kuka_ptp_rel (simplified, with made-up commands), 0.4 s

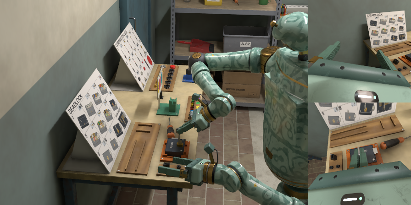R joints 89 35 -108 133 72 -132 -13, 463 -170 98, 75 -25 -61, -31 -95 0, 4. L joints 19 23 -7 115 66 -45 152, 579 177 179, 83 -56 -7, -55 -78 -30, 110. Torso joints 323. Base. Camera 812 1299 966, -15 -89 -44, -99 17 -1

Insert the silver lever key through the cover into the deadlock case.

R: PTP_REL {A1 -1.20, A2 -0.08, A3 -0.88, A4 -0.77, A5 -2.28, A6 0.97, A7 -0.28}
R: GRIP(0.4)
